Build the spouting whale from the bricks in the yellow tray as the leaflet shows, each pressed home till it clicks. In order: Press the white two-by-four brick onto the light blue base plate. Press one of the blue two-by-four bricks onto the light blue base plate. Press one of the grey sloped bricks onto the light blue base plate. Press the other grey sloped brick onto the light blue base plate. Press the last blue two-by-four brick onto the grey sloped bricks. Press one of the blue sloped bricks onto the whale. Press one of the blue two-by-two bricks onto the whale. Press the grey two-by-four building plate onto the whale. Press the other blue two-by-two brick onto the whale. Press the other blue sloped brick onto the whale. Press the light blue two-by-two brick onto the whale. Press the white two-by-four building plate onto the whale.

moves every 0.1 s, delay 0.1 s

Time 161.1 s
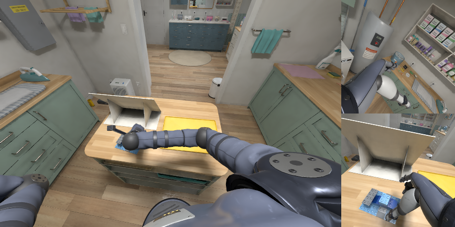C547 R447644337458590513530500595061t516495625i515597625m506544574r490540566l479539560e540610313 L333534257433530568571496571096t515512623i521394624m504394625r487393622l472396602e395597260 E477547

R556498500498501493500t500511496i500487491e542494507
R555501500498501493500t499509491i500487484e543495503
R553504500497501493500t500511484i501490487e543495500
R553506500497502493500t500509486i500497493e543492499
R554506500498502493500t500504492i500499498e543490497
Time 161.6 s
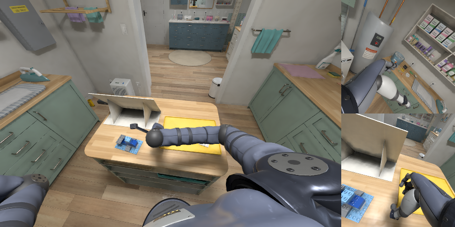C547 R476645337470595511532500595031t516515610i516577608m506544574r490540566l479539560e563607315 L333534257433529568571496571096t515512623i521394624m504394625r487393622l472396602e395597260 E477547

R554508499497501493500t499500499i500499499e544489494
R553508500497501493500t500503502i501493498m500500499r500500499l500501499e543487492
R553510500497501493500t500503498i500499499m500500501l500501500e542484491
R552510500498501493500t501504498i501497499m500500499l500500499e541482490
R551512500498501493500t501499498i500503501m500500501l500500501e539480489
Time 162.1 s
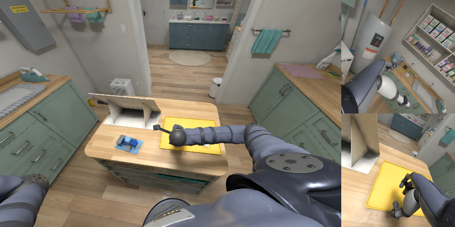C547 R506650337482598507534500594026t516518607i516574607m506544574r490540566l478539559e586599310 L333534257433529568571496571096t515512623i521394624m504394625r487393622l472396602e395597260 E477547

R552512500497501494500t500500499i500499500l501500500
R552513500497502494500i499502501r500500501
R551514500498502494500
R547515500498501494500
R543515500498501494500
